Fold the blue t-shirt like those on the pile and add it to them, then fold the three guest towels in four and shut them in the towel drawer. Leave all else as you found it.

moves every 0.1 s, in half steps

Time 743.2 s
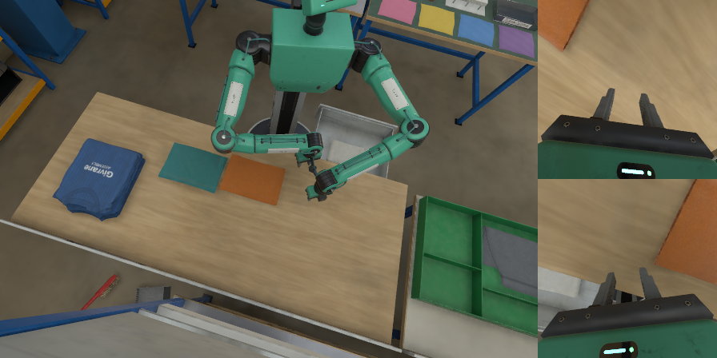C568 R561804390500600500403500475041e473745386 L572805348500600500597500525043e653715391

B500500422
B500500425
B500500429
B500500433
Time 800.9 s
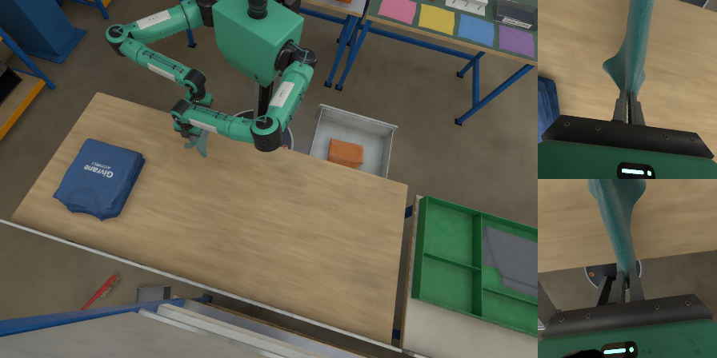C568 R439783443500600500402500521008e359726486 L433786405500600500598500478004e515701369

R506498515 L506498515
hold
L502498501
hold
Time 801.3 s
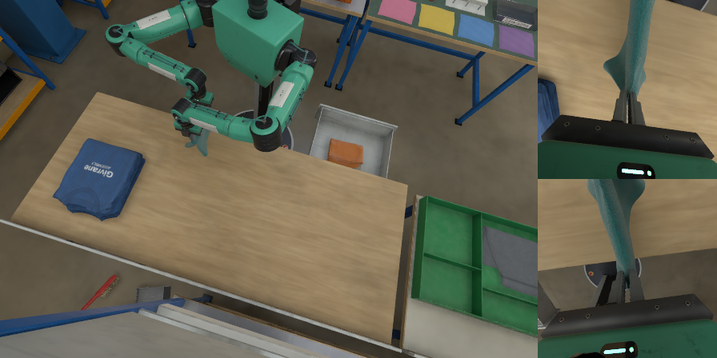C568 R440783444500600500402500521008e359726487 L433785406500600500598500478004e514701369

hold
L502498501500498500500
hold
hold
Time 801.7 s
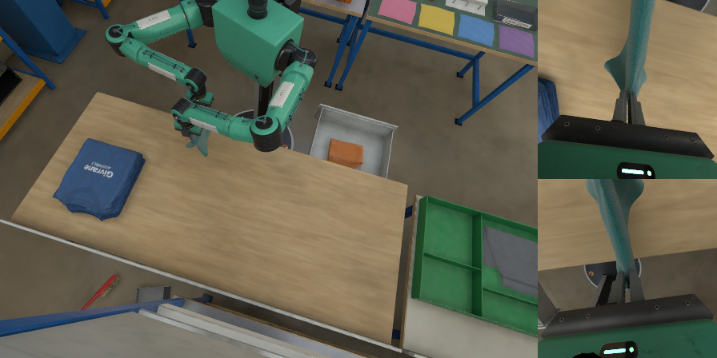C568 R440783444500600501402500521008e359726487 L433785406500600500598500479004e514701369

hold
hold
B500501503
B501502510
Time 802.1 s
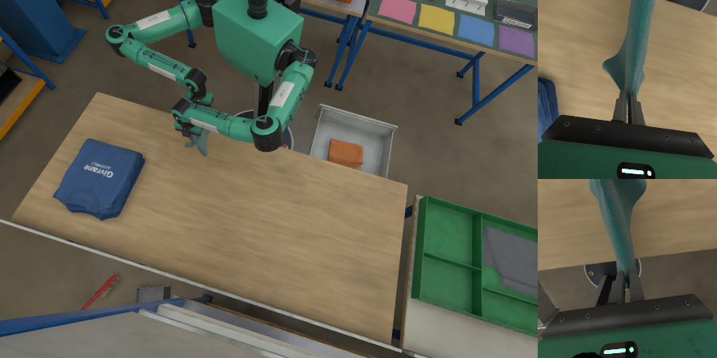C568 R440783444500600500402500521008e359726486 L434785406500600500598500480004e515701369

B502504517
B502505524
B503507531
B504509538
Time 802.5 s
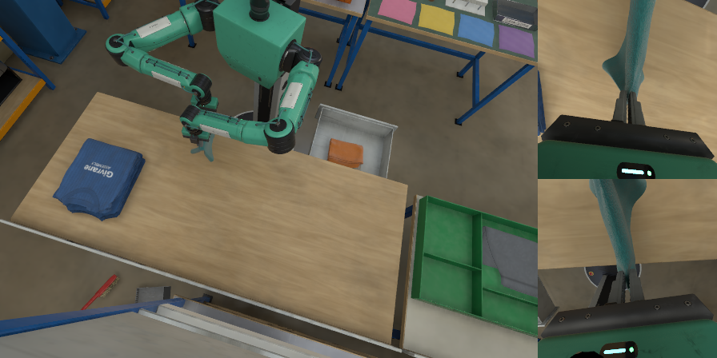C568 R447783436500600500401500513008e362726474 L444785397500600500599500488004e526701368

B504510544
B504511550
B505512556
B506514560
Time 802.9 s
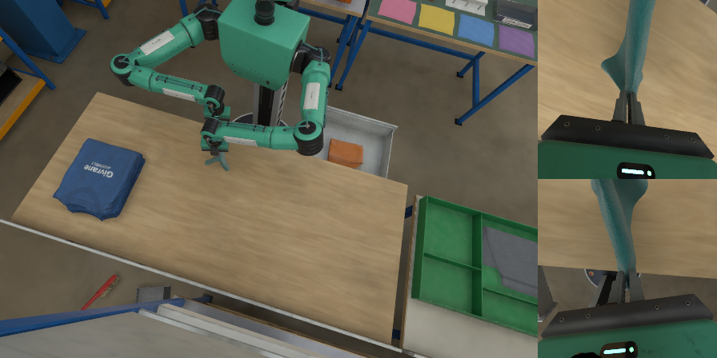C568 R463783423500600500400500497008e373726448 L466785384500600500600500503004e550701368

B506515565
B506516569
B506516574
B506517577
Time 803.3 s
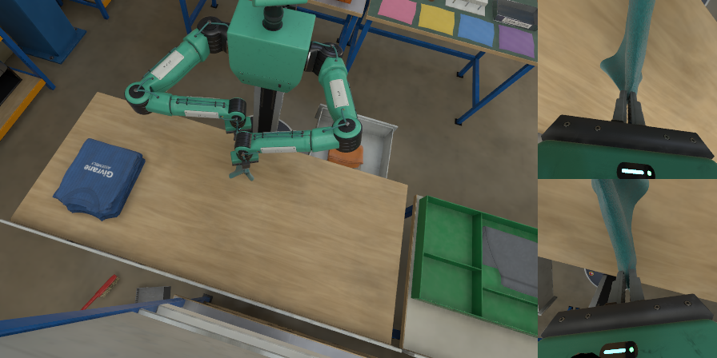C568 R488783409500600501403500476008e393726415 L499786372500600500597500525004e584701374

R501498503 B507518579
B507519581
B507519583
B507519584
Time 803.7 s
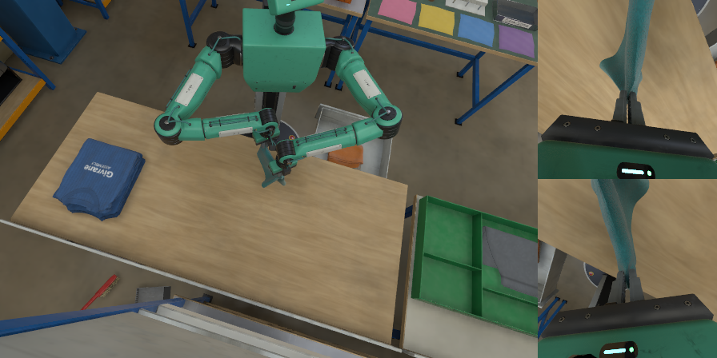C568 R519783401500600500412500452008e425726384 L539786368500600500588500548004e621701390

B507519584
B507519584
B507519582
B507519582
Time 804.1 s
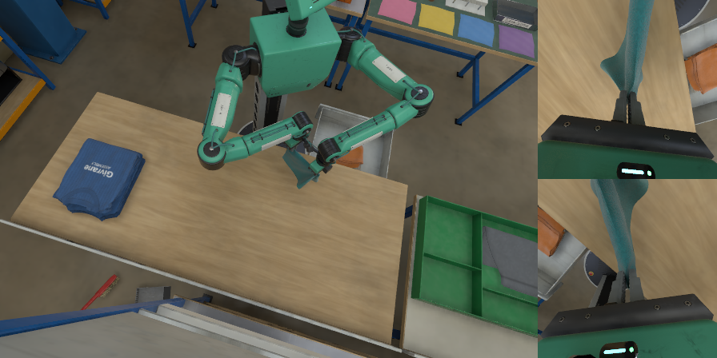C568 R548783400499600500425500434008e466726360 L575786372500600500575500566004e653701416

B507518579
B506517577
B506517574
B506516570
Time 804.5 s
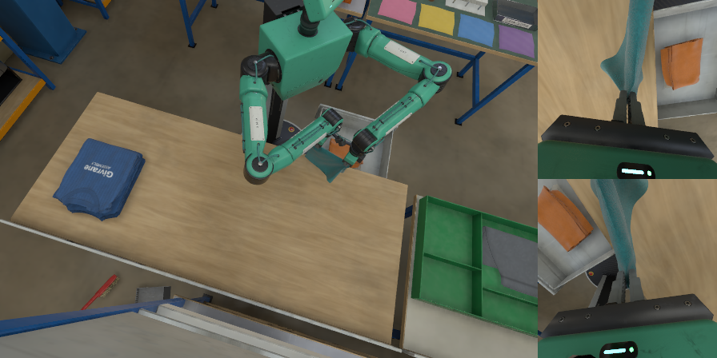C568 R582783407499600500445500417008e508726348 L615785388500600500555500583004e677701446

B506515566
B505514561
B505513556
B505511550
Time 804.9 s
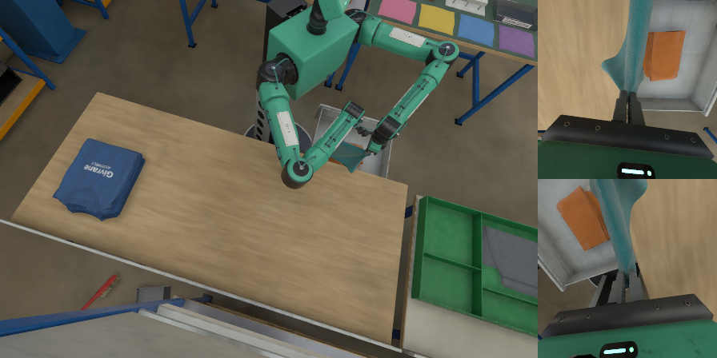C568 R601783416499600500459500409008e543726346 L637786402500600500541500591004e690701474

B504509544
B503508538
B503507532
B503506526
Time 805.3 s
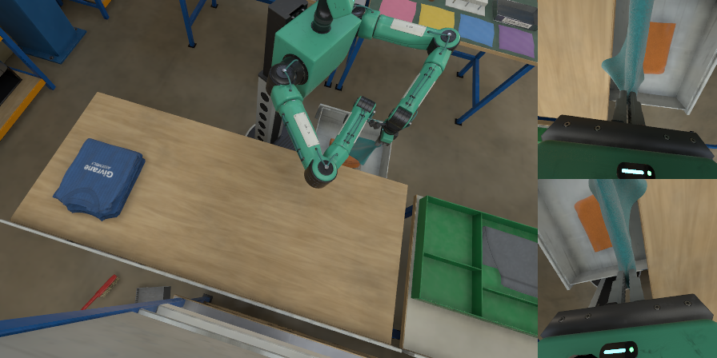C568 R615783425499600500471500404008e565726347 L653785416500600500529500596004e695701492

B502504518
B501503511
hold
hold
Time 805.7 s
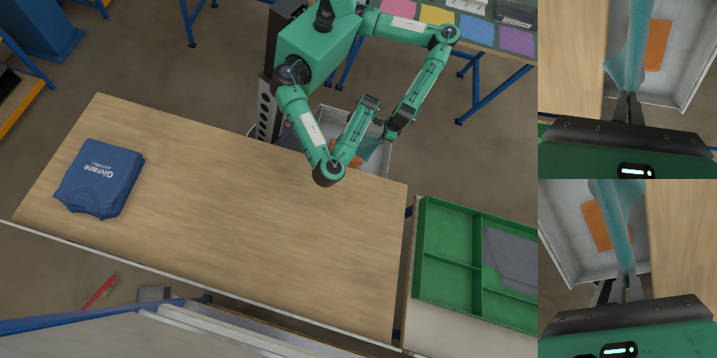C568 R618783427499600500474500404008e572726349 L656786419500600500526500597004e697701498

hold
hold
hold
hold
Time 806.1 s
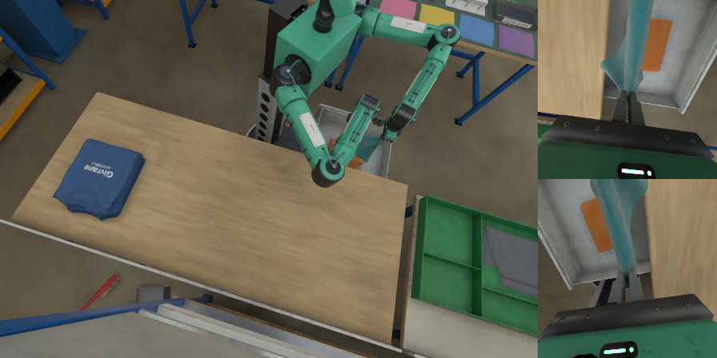C568 R618783427499600500474500404008e571726349 L656786419500600500526500596004e697701498

hold
R499502502495498502500 L499502502495498502500
R501508503489498503500 L500508504490498501500
R503514506485500503500 L503514506485500503500
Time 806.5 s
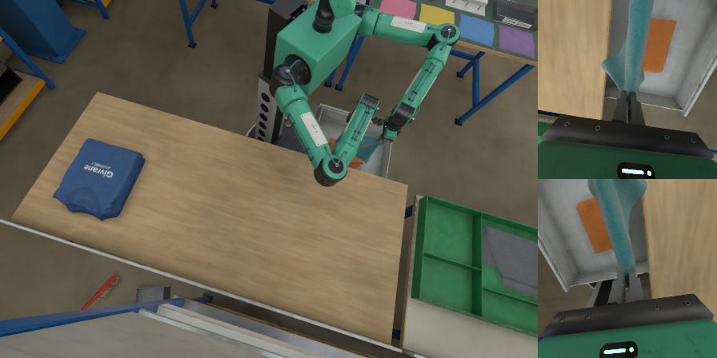C568 R618785427498600495474494404008e574726350 L656787419499600495526505596004e698702500

R503520506479500505500 L503518506479500505500
R503524506477498506500 L503524506477498506500
R502524505476498507500 L503526504476498507500
R500524504476498507500 L501526503476500507500
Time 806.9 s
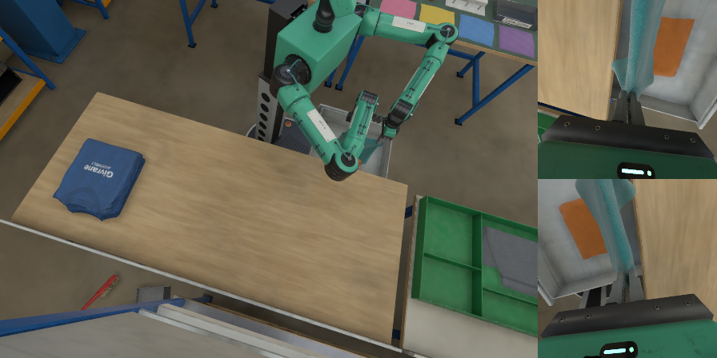C568 R619790428494597478475477406008e584726356 L657792420494597478525522594003e702708509

R501526503474498506500e555484537 L501526503474500506500
R501528503474498506500e560468544 L501528503474498506500
R499528502475500505500e558460545 L501528503474498506500
R497528501475500505500e557466551 L499528502474500506500
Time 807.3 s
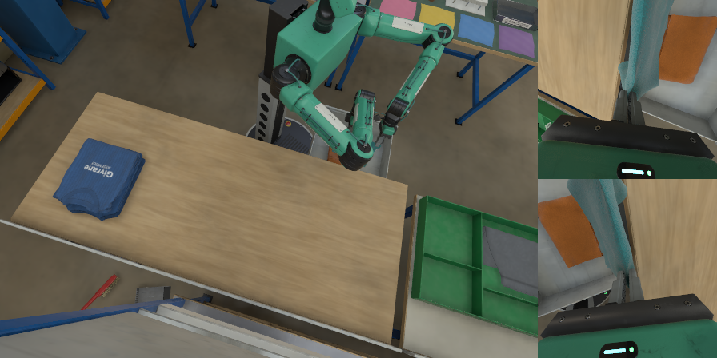C568 R620797428490591460477459412008e597721365 L657799420490591460523541588003e704716518

R498528499474500506500 L500530500474500506500
R498530499474500506500 L498530499474500506500
R496532498476500507500e554480561 L497532496474500506500
R497532496476500507500 L497532496474500506500
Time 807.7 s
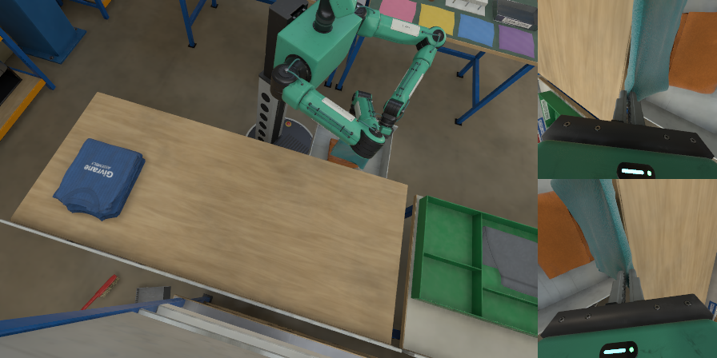C568 R620803428486583445480444420007e608718377 L657805420486583446521556580003e705727527

R497530496475500505500 L499532497474500506500
R495532497477500506500 L497532496476500507500
R496528495479500505500 L497528494477500506500
R496522495484500505500 L497524496482500504500
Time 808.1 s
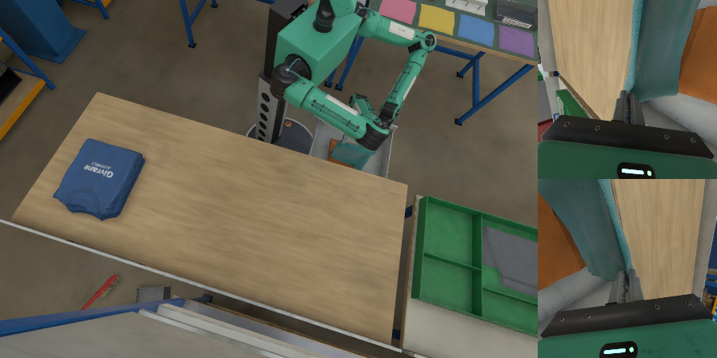C568 R620811427482570431482429432007e615723388 L657813419482570431517571568003e704739535

R496516498487500502500 L496516498487500502500
R496508498493500501500 L498508499493500501500
hold
hold
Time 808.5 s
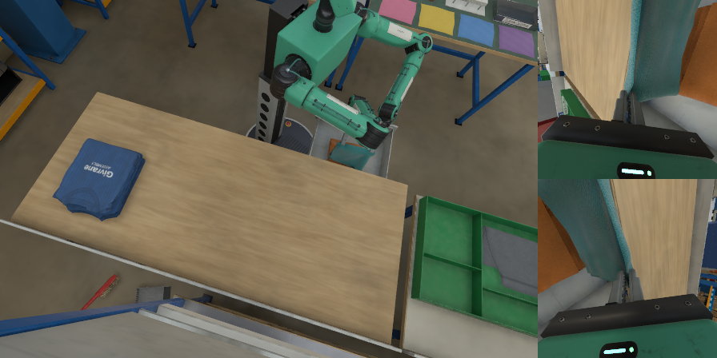C568 R619812427482567428483426435007e617725391 L657815419481567428517574565003e702744538

hold
hold
hold
hold
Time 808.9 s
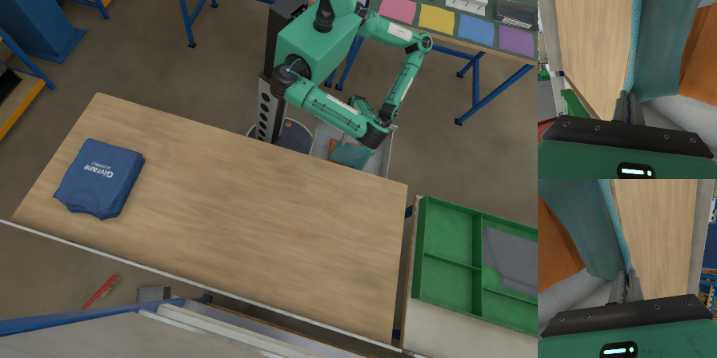C568 R619812427482567428483426435007e617725391 L657815419481567428517574565003e702744538

hold
hold
hold
hold
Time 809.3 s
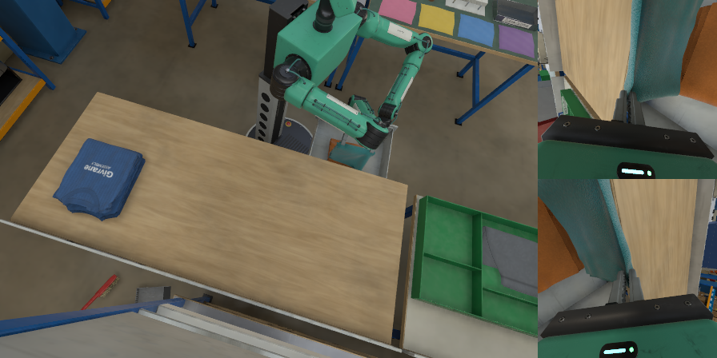C568 R619812427482567428483426435007e617725391 L657815419481567428517574565003e702744538

hold
hold
hold
hold
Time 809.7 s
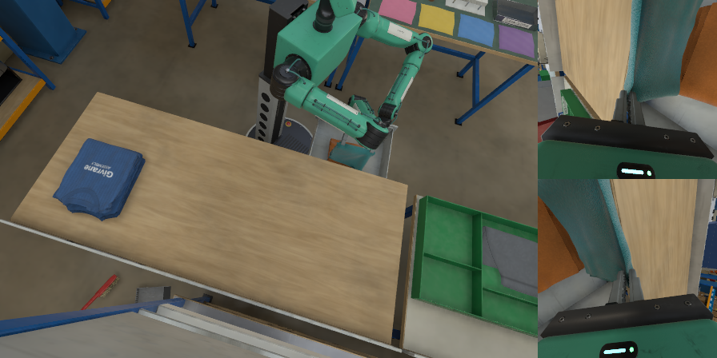C568 R619812427482567428483426435007e617725391 L657815419481567428517574565003e702744538

hold
hold
hold
hold
hold
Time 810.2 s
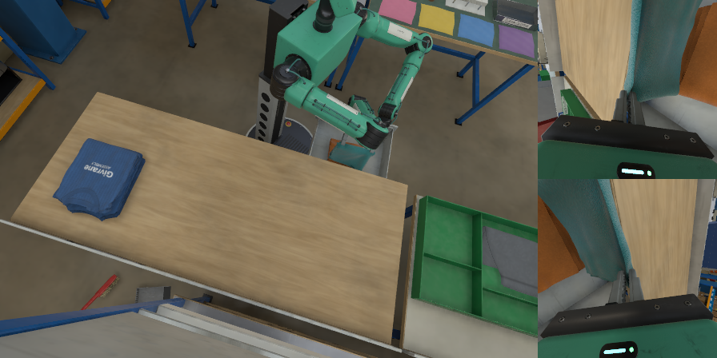C568 R619812427482567428483426435007e617725391 L657815419481567428517574565003e702744538

R498506504 L496504498
R498512504 L496510498
R499518506 L496518498
R501522507 L498522499
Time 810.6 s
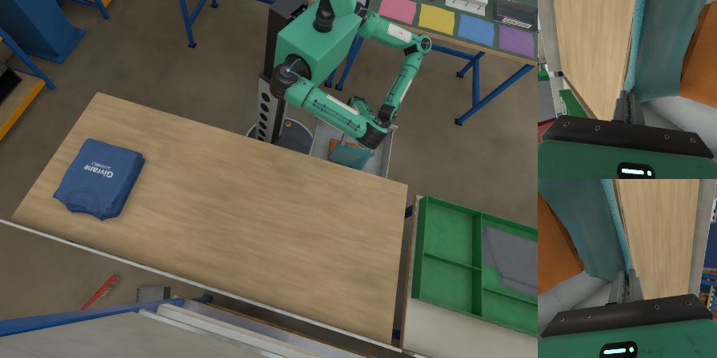C568 R620815428482567428483426435007e617727392 L657817419481567428517574565003e702746537

R501526507 L498526499
R499528506e504520514 L498528499
R498530504e504518514 L497530501
R498530504 L498530504
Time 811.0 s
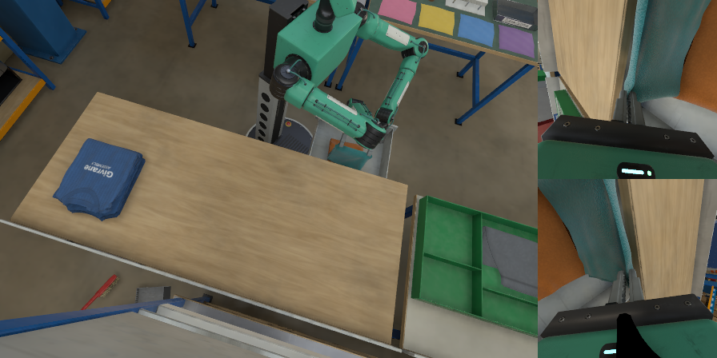C568 R620822429482567428483426435007e618731395 L657824419481567428517574565003e701750537

R500526509 L499524506
R502520517 L501520514
R504512522 L504512522
R504506527 L505506528
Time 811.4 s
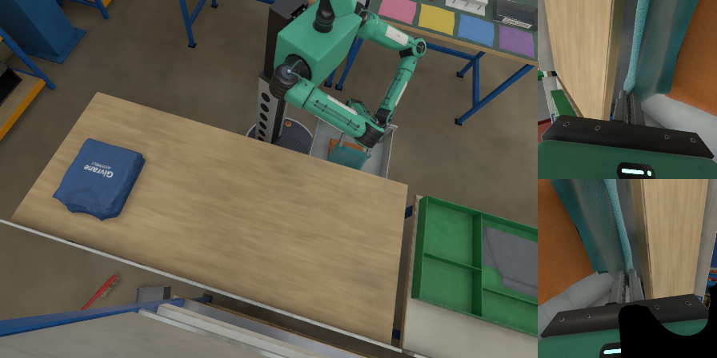C568 R621827433482567428483426435007e619736398 L658829423481567428517574565003e700752539

R504502530503500499500 L506502531500500500500
R505502528 L506500531
R505504528 L506502531501500498500
R505506528 L506506531
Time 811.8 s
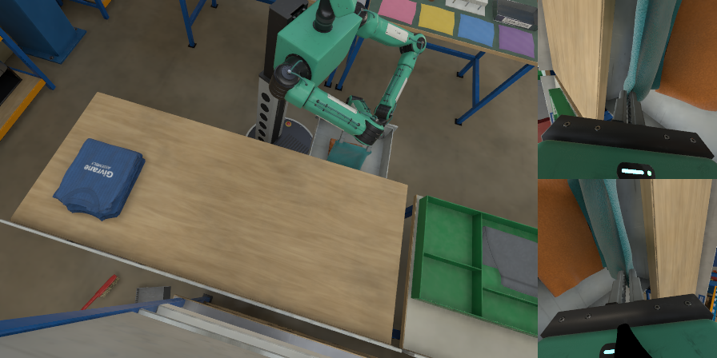C568 R623828439482568429483426434007e620738403 L659829429481568429517573566003e700751545

R505506528503500499500 L506508531503500499500
R505508528 L504508530
R504512527503500499500 L505510528503500499500
R502512526503500499500e505508521 L505512528
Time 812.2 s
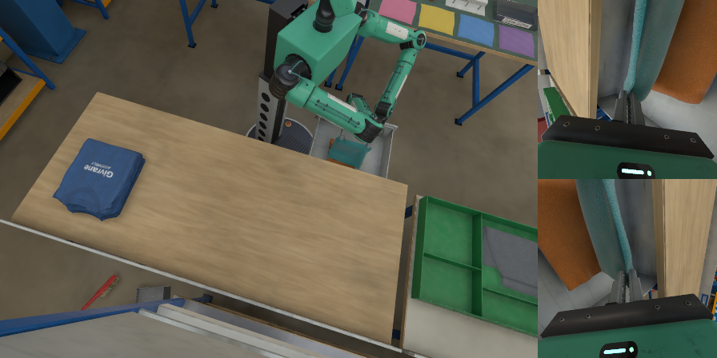C568 R624830445482569430483428433007e621741407 L661832436482569430518572567003e700749550

R505512525503500499500 L505512528503500499500
R505514525503500499500 L505514528
R504516522 L505516525
R504518522504500497500e493530508 L505518525503500499500
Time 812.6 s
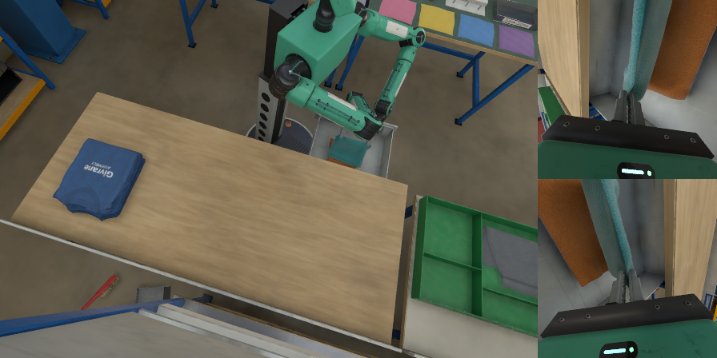C568 R626834451482570431483429432007e622744412 L663836442482571432518571568003e700748554

R504518522e487542502 L505518525
R501520519503500499500 L506520523503500499500
R501522519503500499500 L504522522503500499500
R503522520503500499500 L504522522503500499500
